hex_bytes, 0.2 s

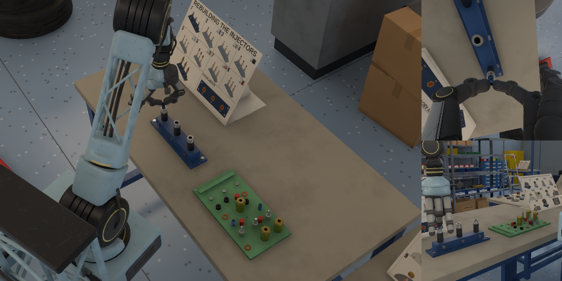R -164 1315 1357, -2 100 -1, -97 -2 -24, 3, tips 0 -15 158, 30 105 171, 0 12 160, -30 105 171. Camera 1434, 0 74 67, 100 0 0

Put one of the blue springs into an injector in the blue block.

7FB800842800800800FF1800800800800800800800800800800800800
